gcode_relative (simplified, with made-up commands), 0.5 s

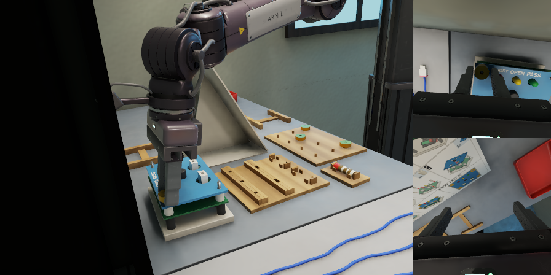R 429 -112 212, 0 0 -100, 0 -100 0, 110. L 459 533 80, 15 8 -99, 47 -88 0, 31. Base. Camera 334 938 322, 13 -93 -36, -99 -10 -9

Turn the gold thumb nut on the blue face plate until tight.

T1 G91 G1 X0.0 Y0.3 Z0.0
T2 G91 G1 X1.1 Y-0.6 Z-0.3 A0.1 B-0.3 C57.2 S0.1
